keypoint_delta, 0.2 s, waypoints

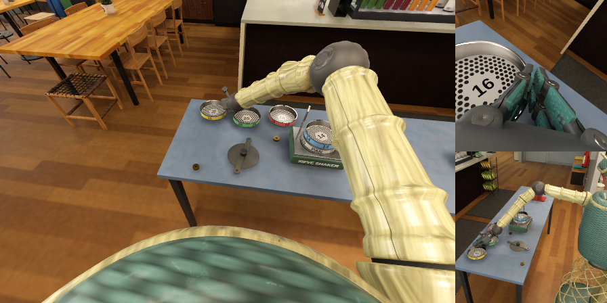R -14 653 898, -25 59 77, 95 0 31, 5. Base. Camera 700, 0 77 64, 100 0 0

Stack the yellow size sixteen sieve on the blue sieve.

R505476495508499502500499499 B500500500
